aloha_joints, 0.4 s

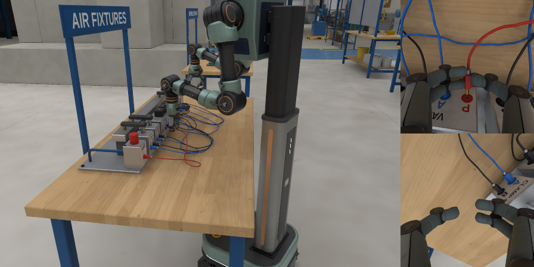R joints 27 4 82 3 -109 -69, 554 -264 130, 0 0 -100, 38 93 0, 23, tips 0 -21 129, 12 19 131, -12 19 131. L joints -17 0 119 5 -100 -62, 333 220 46, 4 -9 -100, -45 89 -10, 5, tips 0 12 131, 12 -8 131, -12 -10 131. Torso joints 821. Base. Camera -590 1305 584, 54 -76 -37, -82 -58 -1
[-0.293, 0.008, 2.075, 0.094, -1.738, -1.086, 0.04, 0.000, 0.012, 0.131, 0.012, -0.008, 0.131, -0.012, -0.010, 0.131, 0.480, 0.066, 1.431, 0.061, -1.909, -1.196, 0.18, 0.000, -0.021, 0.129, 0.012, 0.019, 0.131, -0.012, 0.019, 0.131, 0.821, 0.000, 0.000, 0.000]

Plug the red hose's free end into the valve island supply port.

[-0.289, 0.015, 2.040, 0.100, -1.705, -1.086, 0.00, 0.000, -0.012, 0.109, 0.012, 0.011, 0.118, -0.012, 0.014, 0.112, 0.480, 0.066, 1.431, 0.061, -1.909, -1.196, 0.18, 0.000, -0.020, 0.130, 0.012, 0.020, 0.130, -0.012, 0.020, 0.131, 0.821, 0.000, 0.000, 0.000]
